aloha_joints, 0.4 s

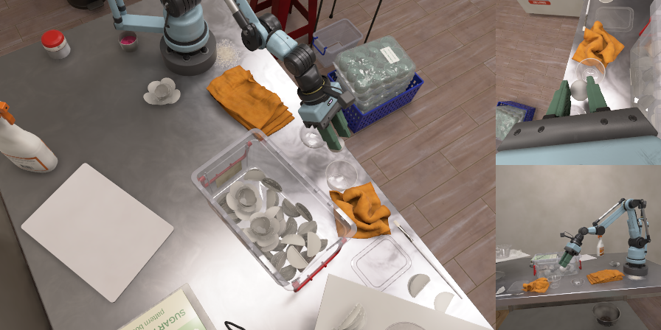R joints -49 18 126 7 53 168, 319 398 133, 32 52 -79, 85 -52 0, 31. Camera 789 219 922, -44 -2 -90, -8 100 2
[-0.854, 0.314, 2.196, 0.126, 0.919, 2.931, 0.33]

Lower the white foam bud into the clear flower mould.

[-0.899, 0.235, 2.378, 0.143, 0.973, 2.892, 0.32]
